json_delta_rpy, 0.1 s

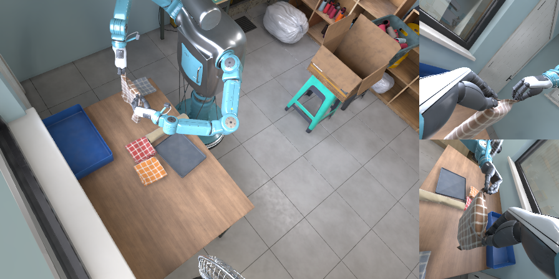R 531 -67 322, 0 -16 -99, 55 82 -13, 0, tips 14 42 125, 17 53 126, 4 50 125. L 548 108 316, -31 -94 -11, -95 31 0, 0, tips 15 -38 126, 23 -49 125, 5 -50 126. Base. Camera 933 908 1505, -39 -31 -87, -78 61 13

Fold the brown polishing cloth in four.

{"right": {"position": {"x": -1.1, "y": 2.9, "z": 5.1}, "rotation": {"roll": -1.5, "pitch": -2.1, "yaw": 1.7}}, "left": {"position": {"x": 0.8, "y": 1.0, "z": -3.4}, "rotation": {"roll": -0.9, "pitch": 0.0, "yaw": 0.0}}}
